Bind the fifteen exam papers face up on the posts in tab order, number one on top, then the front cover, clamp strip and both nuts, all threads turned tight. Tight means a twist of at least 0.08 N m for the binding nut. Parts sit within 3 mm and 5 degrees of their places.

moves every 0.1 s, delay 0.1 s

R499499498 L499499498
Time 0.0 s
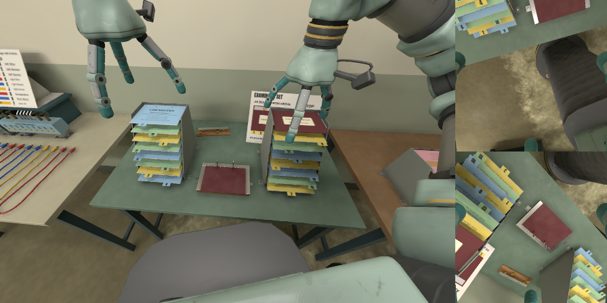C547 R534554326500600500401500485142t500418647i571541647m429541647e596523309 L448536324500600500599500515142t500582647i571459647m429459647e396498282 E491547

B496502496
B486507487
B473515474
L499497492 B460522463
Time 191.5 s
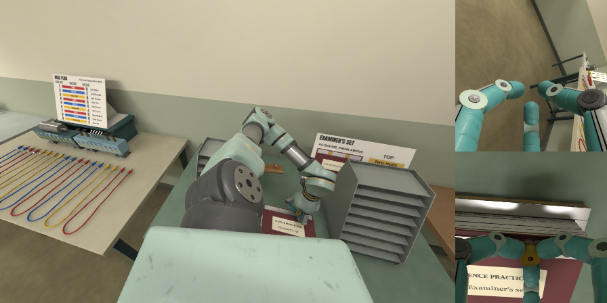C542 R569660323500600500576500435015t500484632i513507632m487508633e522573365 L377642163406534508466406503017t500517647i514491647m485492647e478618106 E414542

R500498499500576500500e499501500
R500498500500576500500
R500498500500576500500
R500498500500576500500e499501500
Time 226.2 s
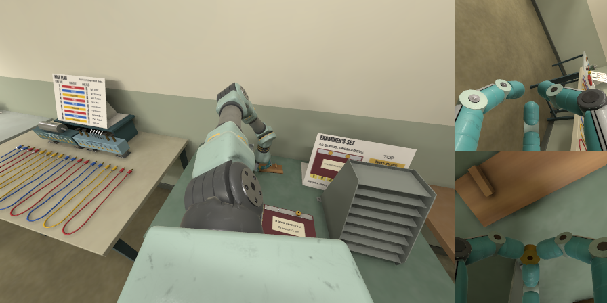C542 R541665391500600500543500410015t500483632i513507631m487507632e499554371 L377642163406534508466406503017t500517647i514491647m485492647e478618105 E414542

R513481443500465500500
R512483446500450500500
R512483447500443500500
R512483447499440500500
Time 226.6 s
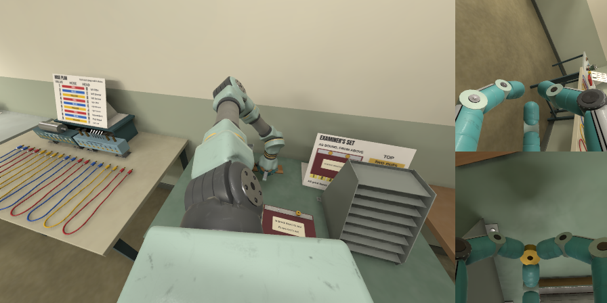C542 R544660373500600501572501430015t500483632i513507631m487507632e497550371 L377642163406534508466406503017t500517647i514491647m485492647e478618106 E414542

R512482446499438500500
R512482445499437500500
R512482444500436501500
R511483443500435501500
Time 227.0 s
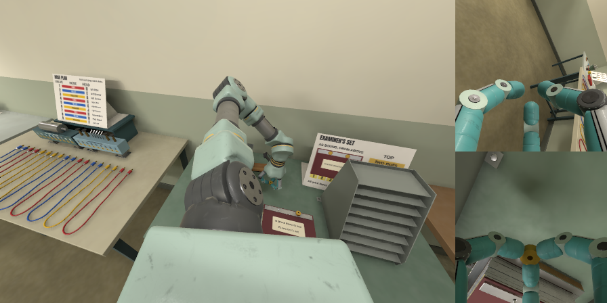C542 R548654356500600500599500489015t500483632i513507631m487507632e497550371 L377642163406534508466406503017t500517647i514491647m485492647e478618106 E414542

R510484443500433500500
R508487444500432500500
R505491447500431500500
R503497455500429500500
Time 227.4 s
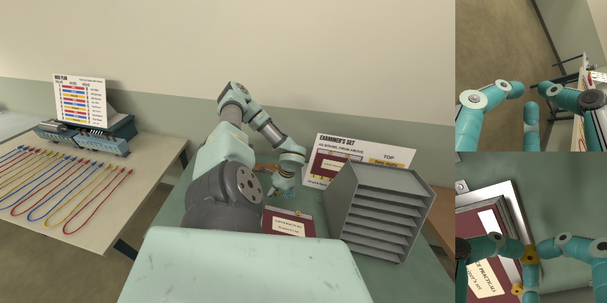C542 R550650341500600500587500550015t500483632i513507631m487507632e500553371 L377642163406534508466406503017t500517647i514491647m485492647e478618106 E414542

R502503465500426500500
R501506478499424500500i495497497m506496496
R501507488499424500500
R500505495499427500500
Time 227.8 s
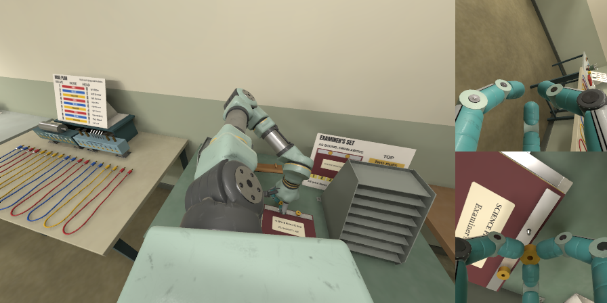C542 R550651328500600500516500599015t500483632i513507632m487507632e505558371 L377642163406534508466406503017t500517647i514491647m485492647e478618106 E414542

R500503498500434500500
R500501499500453500500
R501500499500473500500
hold
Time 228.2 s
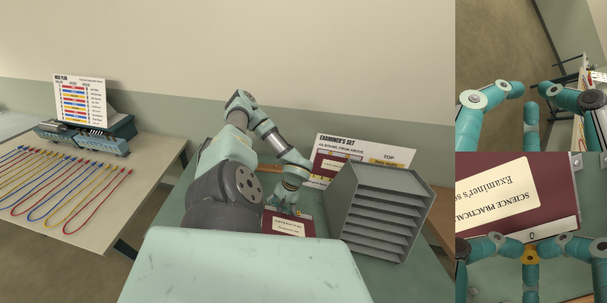C542 R550652328500600500456501590015t500483632i513507632m487507632e506559370 L377642163406534508466406503017t500517647i514491647m485492647e478618106 E414542

R501499499
hold
hold
R500502500500492500500
R500507500500485500500
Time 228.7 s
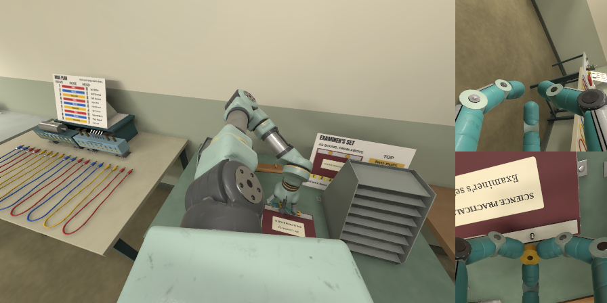C542 R550652328500600499447501585015t500483632i513507632m487507632e506559370 L377642163406534508466406503017t500517647i514491647m485492647e478618106 E414542

R500513501500480500500
R500516500500481500500
R500516501500487500500
R500513500
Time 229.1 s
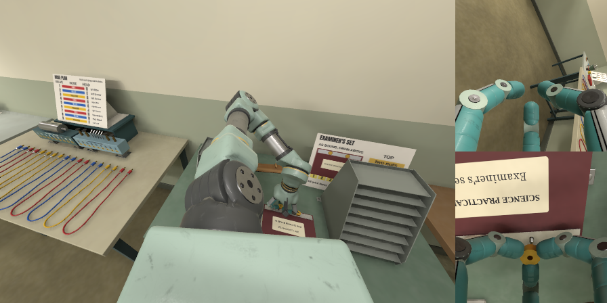C542 R550655328501600499433501574015t500483632i513507632m487507632e507561370 L377642163406534508466406503017t500517647i514491647m485492647e478618106 E414542

R500509500
R500506499
hold
hold
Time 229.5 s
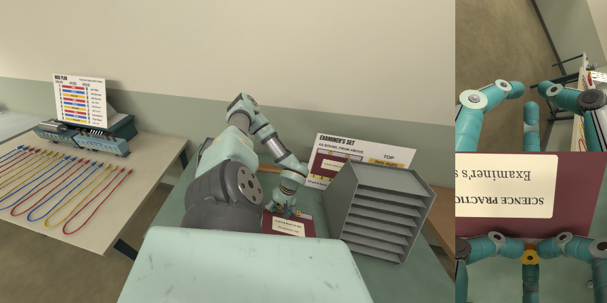C542 R550659328501600499429501570015t500483632i513507632m487507632e508562370 L377642163406534508466406503017t500517647i514491647m485492647e478618106 E414542

hold
hold
hold
hold
R501499499501522500500
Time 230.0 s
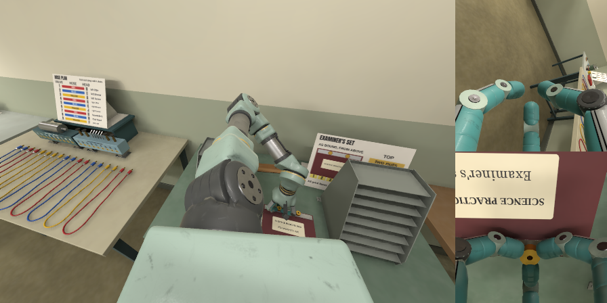C542 R550660328501600499429501570015t500483632i513507632m487507632e508563370 L377642163406534508466406503017t500517647i514491647m485492647e478618106 E414542

R501499499501546500500
R502499499501565500500
R502499499500573500500
R502499498500575500500
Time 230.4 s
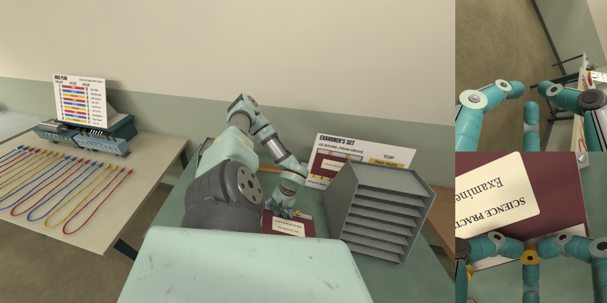C542 R550660328501600500458500591015t500483632i513507632m487507632e509563370 L377642163406534508466406503017t500517647i514491647m485492647e478618106 E414542

R502499498500576500500
R501498498500577500500
R501498498500577500500
R501499497501577500500
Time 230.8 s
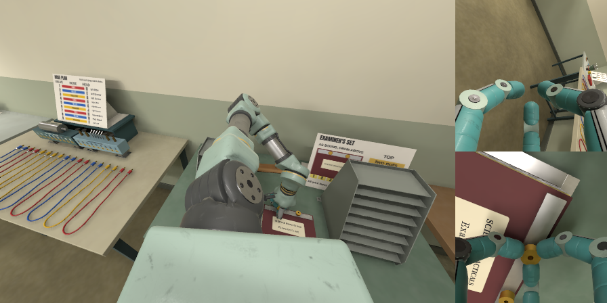C542 R550660328500600499547501588015t500484631i514507632m487507632e509563370 L377642163406534508466406503017t500517647i514491647m485492647e478618106 E414542

R501499497501577500500
R500499497501577500500
R500498497500576500500
R500498497500576500500
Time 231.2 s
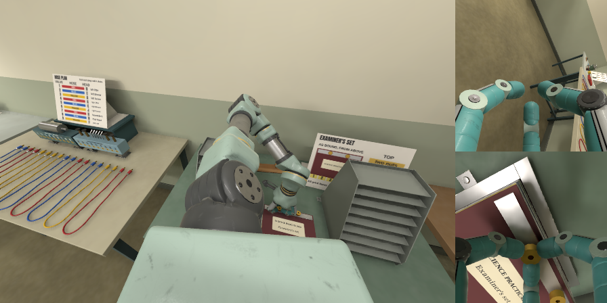C542 R550660327500600500597500524015t500484631i514507632m488507632e509563369 L377642163406534508466406503017t500517647i514491647m485492647e478618106 E414542

R500498497500576500500
R499499497501577500500
R499499498501577500500
R499499498501577500500
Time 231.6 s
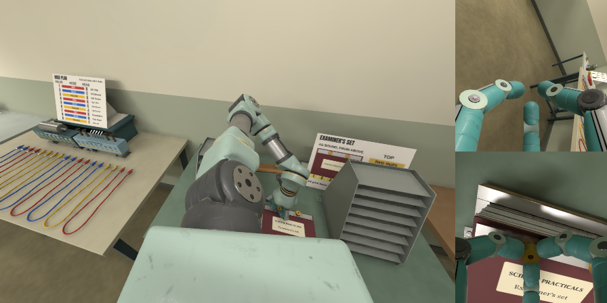C542 R550660327500600500589500454015t500484632i514507632m488507632e509563369 L377642163406534508466406503017t500517647i514491647m485492647e478618106 E414542

R499498498500577500500
R499498498500576500500
R499498499500576500500
R499499499500576500500m504496496
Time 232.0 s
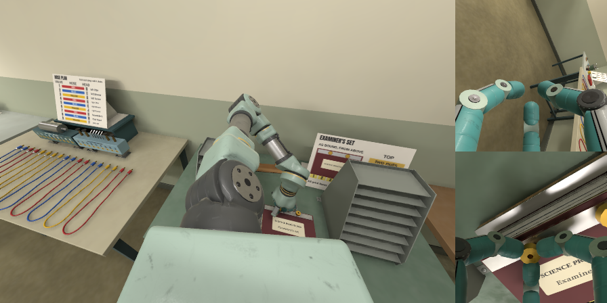C542 R550660327500600500516500401015t500483632i514506632m488507632e509563369 L377642163406534508466406503017t500517647i514491647m485492647e478618106 E414542

R499499499501577500500
R499498499501577500500
R500498500501577500500
R500498500500577500500
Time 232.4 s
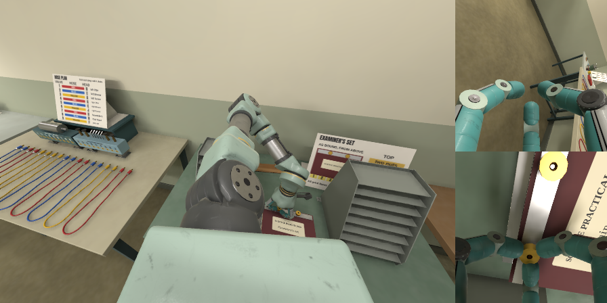C542 R550660327501600501438501422015t500483632i514506632m488506631e509563369 L377642163406534508466406503017t500517647i514491647m485492647e478618106 E414542

R500499500500576500500t500504498i495499498m503498498
R500498500500576500500t500501499i499499499m501499499
R501498500500572500500t500499500i501500500m499500500
R501498500500554500500t500498500i502501500m499501500
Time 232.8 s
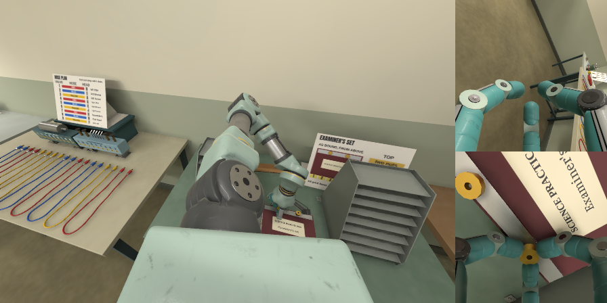C542 R550660328501600500400501493016t500482632i514506632m487507632e509562370 L377642163406534508466406503017t500517647i514491647m485492647e478618106 E414542

Rt500497500i503502500m498501500
Rt500496500i504502500m497502500
Rm497501499
Rt500499500i502502500m497502500
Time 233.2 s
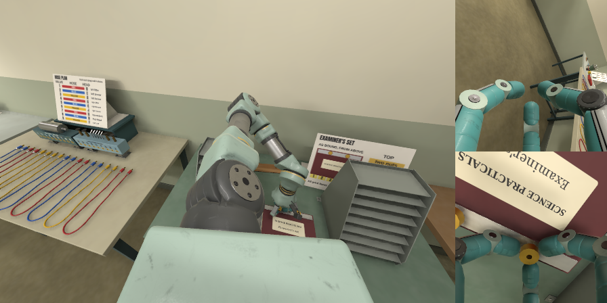C542 R550660328501600499404501529023t500478632i517508632m484509632e509562370 L377642163406534508466406503017t500517647i514491647m485492647e478618106 E414542

Ri501502500
R500500499501488500500
R500500499501466500500
R501500499500445501500i500501500m499501500
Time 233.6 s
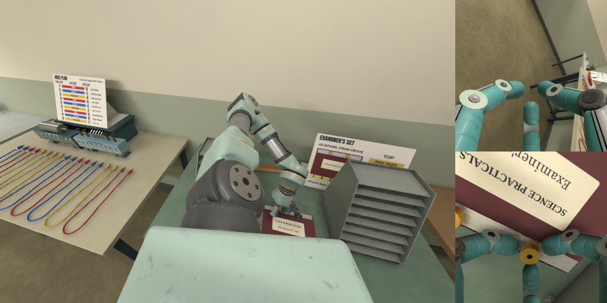C542 R550660328501600500403501525027t500478632i519510632m482510632e509562370 L377642163406534508466406503017t500517647i514491647m485492647e478618106 E414542

R501499499500432500500
R501499500500427500500
R501499499500425500500
R501499499500425500500
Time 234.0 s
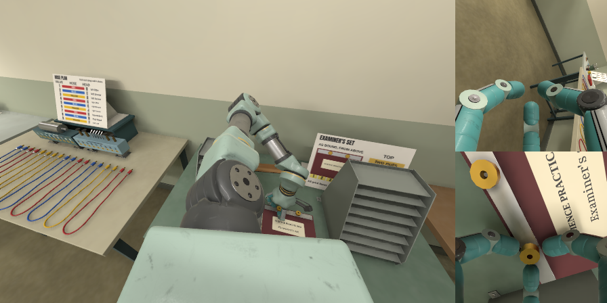C542 R550660328500600500410501456027t500478632i519511632m481511632e509562370 L377642163406534508466406503017t500517647i514491647m485492647e478618106 E414542

R502499499500424500500
R501499499500424500500
R501500499500424500500
R501500499500425500500
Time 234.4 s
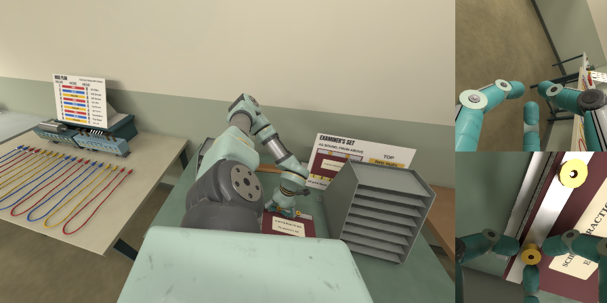C542 R550660328500600500472500404028t500478632i519511632m481511632e509563370 L377642163406534508466406503017t500517647i514491647m485492647e478618106 E414542

R501500499500425500500
R501499499500425500500
R501499499500424500500
R501499499500424500500
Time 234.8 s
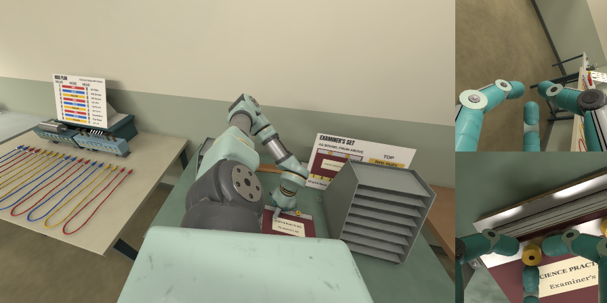C542 R550660328500600500550500414028t500478632i519511632m481511632e510563370 L377642163406534508466406503017t500517647i514491647m485492647e478618106 E414542

R501499499500424500500
R501500499500425500500
R501499500500425500500
R501499500500425500500
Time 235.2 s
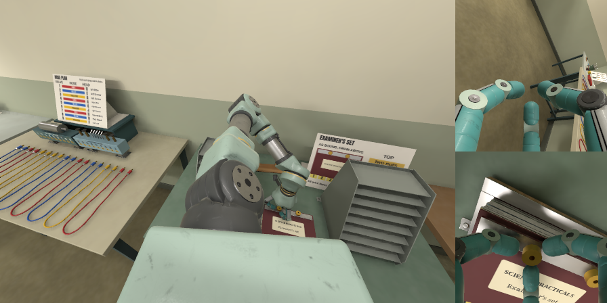C542 R550660328500600500595500468028t500478632i519511632m481511632e510563370 L377642163406534508466406503017t500517647i514491647m485492647e478618106 E414542

R501499500500424500500
R501499499500424500500
R501499499500424500500
R501499499500425500500
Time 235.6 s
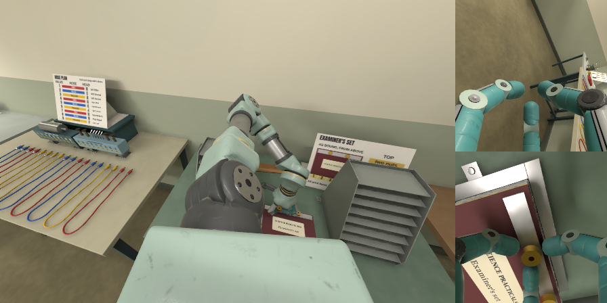C542 R550660328500600500582500557028t500478632i519511632m481511632e509563370 L377642163406534508466406503017t500517647i514491647m485492647e478618106 E414542

R500499499499425500500
R500499499499425500500
R500499500500424500500
R501499500500424500500t500505500i496498500m504498500
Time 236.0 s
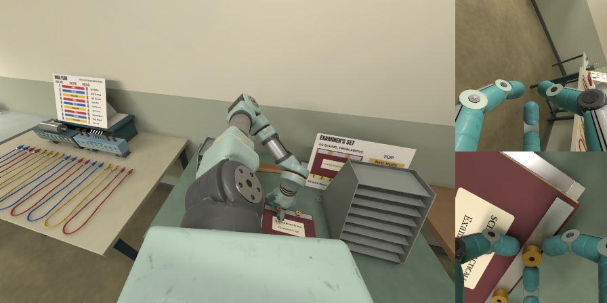C542 R550660328500600499515501599028t500478632i519511632m481511632e509563370 L377642163406534508466406503017t500517647i514491647m485492647e478618106 E414542

R501499500500424500500
R501499499500449500500
R501499499500493500500t500504500i496498500m504498500
R500499499500535500500i496498500m504498500
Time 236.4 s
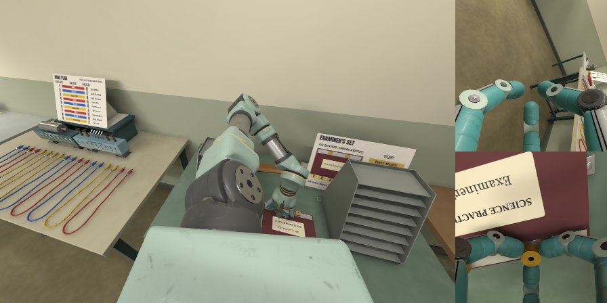C542 R550660328500600500446500584019t500483632i515509632m485509632e509563370 L377642163406534508466406503017t500517647i514491647m485492647e478618106 E414542

R501499499500562500500t500501500i496498500m501499500
R500499499500572500500t500500499i498499498m501498498
R501500499500575500500t500502498i496498497m504497497
R501500499500575500500t500504497i493496495m507495495
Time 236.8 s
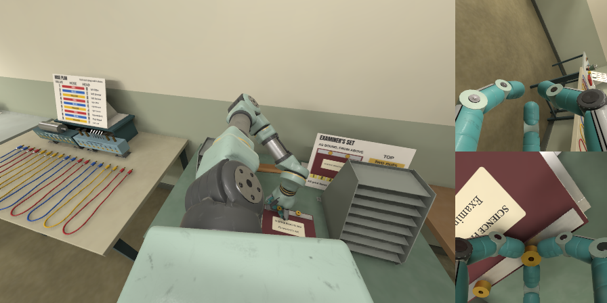C542 R550660328500600499504501600017t500484632i514508633m486509632e509563370 L377642163406534508466406503017t500517647i514491647m485492647e478618106 E414542

R501499499500576500500
R501499499500576500500i494497496
R501499499501576500500
R501499499501576500500m505496496
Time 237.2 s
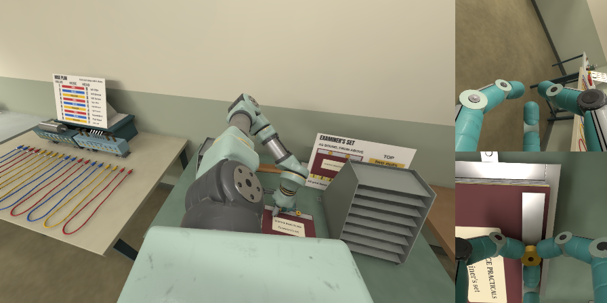C542 R550660328500600499576501565015t500484632i513507632m487508632e509563369 L377642163406534508466406503017t500517647i514491647m485492647e478618106 E414542

R500498499501576500500
R500498499500576500500
R500498498500576500500
R500499499500576500500
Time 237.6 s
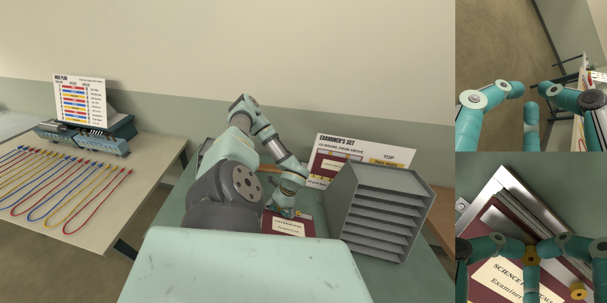C542 R550660328500600500599500488015t500484632i513507632m487508632e509563369 L377642163406534508466406503017t500517647i514491647m485492647e478618106 E414542

R500499499501576500500
R500499499501576500500
R500498499501575500500
R500498499500576500500
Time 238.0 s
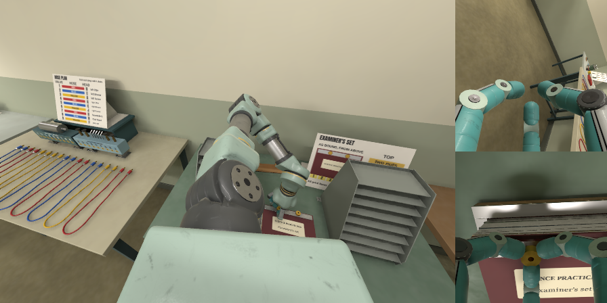C542 R550660328500600500559500419015t500484632i513507632m487508631e510563369 L377642163406534508466406503017t500517647i514491647m485492647e478618106 E414542

R500498499500576500500
R500499499500576500500
R500498499500576500500
R500498499500576500500
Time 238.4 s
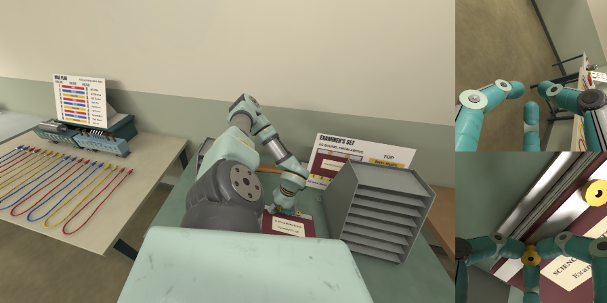C542 R550660328500600500481500402015t500484632i513507632m487508631e510563369 L377642163406534508466406503017t500517647i514491647m485492647e478618106 E414542

R500498499500576500500
R500499499500576500500
R501498499500575500500
R501498499500575500500t500502499i496499498m502498499
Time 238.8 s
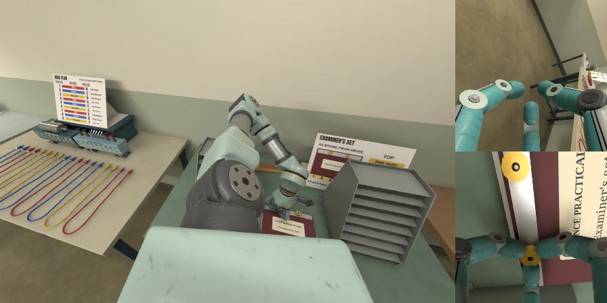C542 R550660328500600500415500447015t500484632i513507632m487508631e510563369 L377642163406534508466406503017t500517647i514491647m485492647e478618106 E414542

R501498499500576500500t500501500i500500501m501500500
R501498500500564500500t500498500i502501500m499501500
R500499500500542500500t500497500i503501500m498501500
Rt500496499i503502499m497501499
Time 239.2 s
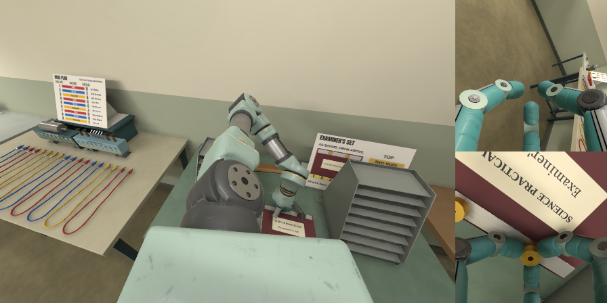C542 R550660328500600500402500521018t500483632i515508633m485509632e510562370 L377642163406534508466406503017t500517647i514491647m485492647e478618106 E414542

R501499499t500497500i503502500
R501499499i503502500m498501500
Rt500498501m498501501
R501499499500496500500m498501501
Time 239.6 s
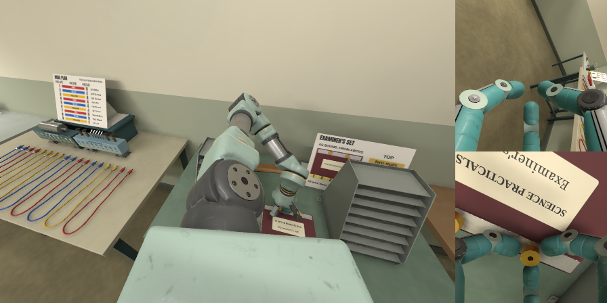C542 R550660328500600500405500531025t500479632i518510632m483510632e510562370 L377642163406534508466406503017t500517647i514491647m485492647e478618106 E414542

R501499499500477500500i501501500
R501499499500455500500
R501499499500437500500
R500499500500429500500
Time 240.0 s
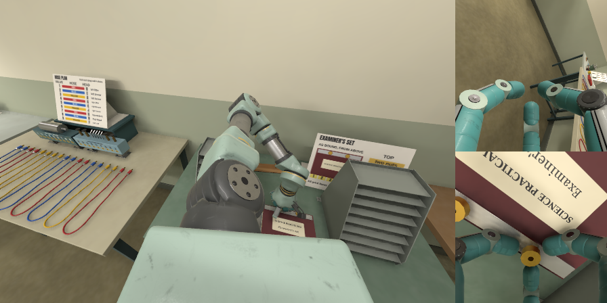C542 R550660328501600500400501505028t500478633i519510632m481511632e510562370 L377642163406534508466406503017t500517647i514491647m485492647e478618106 E414542

R500499500500426500500
R500499500500425500500
R501499499500424500500
R501499499500424501500
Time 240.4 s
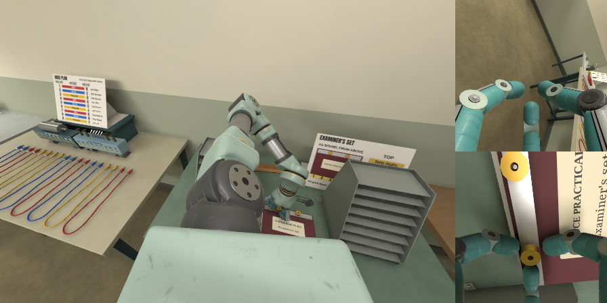C542 R550660328501600500427500432028t500478633i519511632m481511632e509562370 L377642163406534508466406503017t500517647i514491647m485492647e478618106 E414542

R501499499500424501500
R501499499500424501500
R501499499500424500500
R501499499500424500500
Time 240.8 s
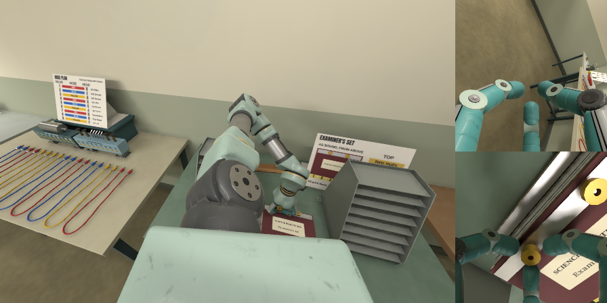C542 R550660328500600500500500400028t500478633i519511632m481511632e510563370 L377642163406534508466406503017t500517647i514491647m485492647e478618106 E414542

R501499499500424500500
R500499500500424500500
R500499500500424500500
R500499500500425500500
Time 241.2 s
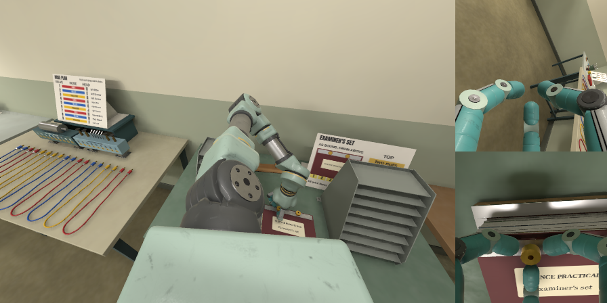C542 R550660328500600500566500425028t500478633i519511632m481511632e510563370 L377642163406534508466406503017t500517647i514491647m485492647e478618106 E414542

R501499499500425501500
R501499499500425501500
R501499499500424501500
R501499499500424500500
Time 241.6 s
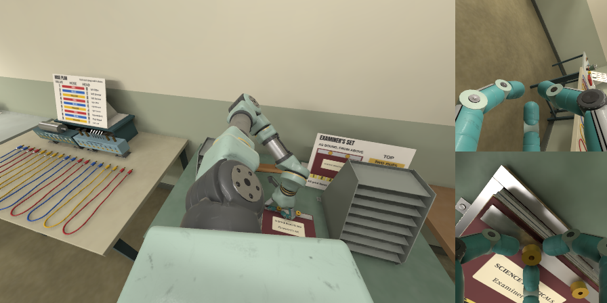C542 R550660328500600500600500507028t500478633i519511632m481511632e510563370 L377642163406534508466406503017t500517647i514491647m485492647e478618106 E414542

R501499499500424500500
R501499500500424500500
R500499500500424500500
R500499500500424500500
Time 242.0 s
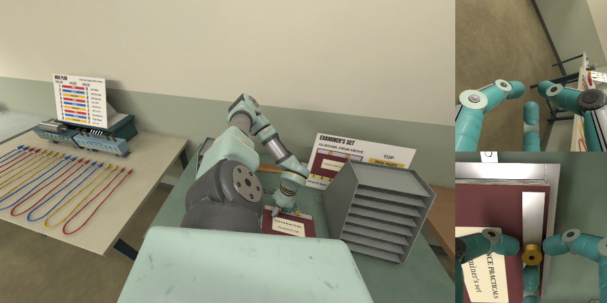C542 R550660328500600499570500571028t500478633i519511632m481511632e509563370 L377642163406534508466406503017t500517647i514491647m485492647e478618106 E414542

R500499499500424500500
R501499499500424500500t500505500i497499500m503498500
R501499499500424500500t500506500i496498500m504498500
R501500499500432500500m504498500
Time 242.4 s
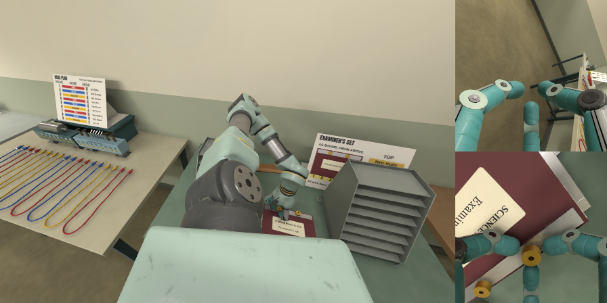C542 R550660328500600500485500599025t500480633i518510632m482510633e509563370 L377642163406534508466406503017t500517647i514491647m485492647e478618106 E414542

R501500499500470500500t500504500i496498500m504498500
R501499499500515500500t500503500i496498500m504497500
R501499500500551500500t500499500i496498500m499500500
R500499500500568500500t500500499i499500499m501499499
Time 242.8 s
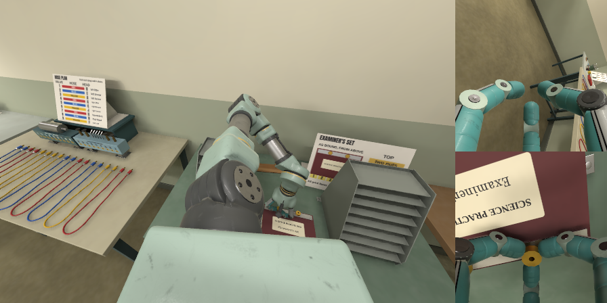C542 R550660328501600500458500591017t500485633i514508633m486509633e509563370 L377642163406534508466406503017t500517647i514491647m485492647e478618106 E414542

R500499500500574500500t500502498i497498497m504497497
R501499499500575500500t500505497i494497496m507495495
R501499499500576500500t500506497i493497496m508495495
R501499499500576500500t500505497
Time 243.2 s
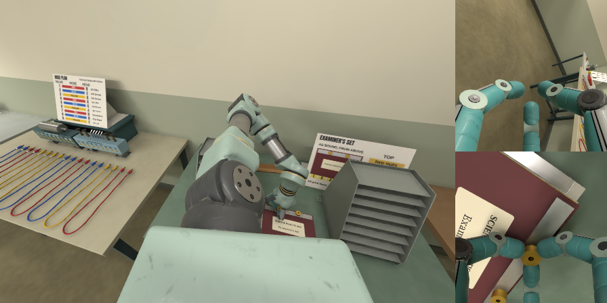C542 R550660328500600499534501594016t500484632i514507632m486508632e509563370 L377642163406534508466406503017t500517647i514491647m485492647e478618106 E414542

R501499499501576500500
R501498499501576500500
R501498499501576500500m506495496
R501498499500576500500
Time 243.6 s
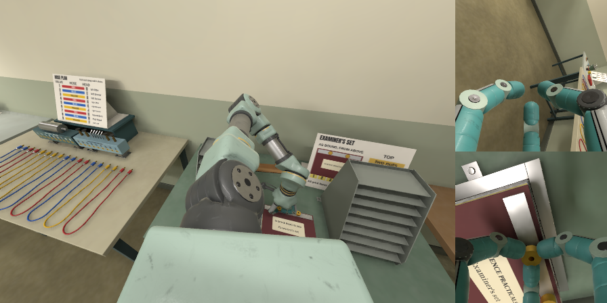C542 R550660328500600500592500539015t500485632i514507632m487508632e510563370 L377642163406534508466406503017t500517647i514491647m485492647e478618106 E414542

R501499499500576500500
R501499499500576500500
R501499499500576500500
R501498499501576500500
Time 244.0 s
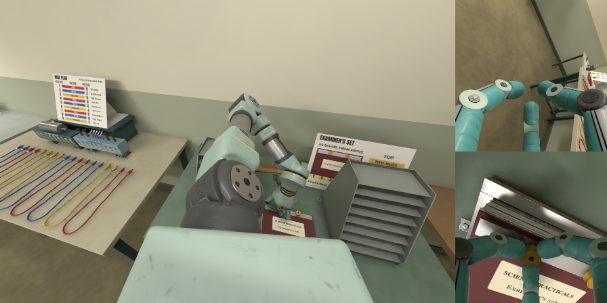C542 R550660328500600500591500459015t500485632i514507632m486508632e510563369 L377642163406534508466406503017t500517647i514491647m485492647e478618106 E414542

R500498499501576500500
R500498499500576500500
R500499499500576500500
R500499499500575500500
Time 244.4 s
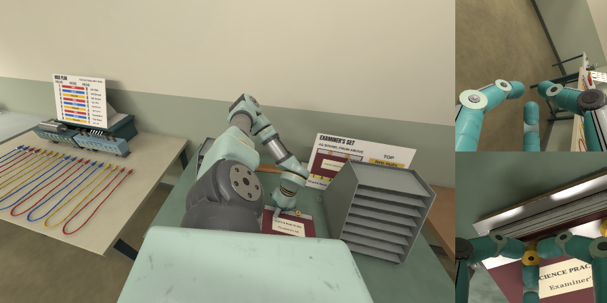C542 R550660328500600500531500405015t500485632i514507632m486508632e510563369 L377642163406534508466406503017t500517647i514491647m485492647e478618106 E414542

R500498499500575500500
R500498499500576500500
R500498499500576500500
R500498499500576500500
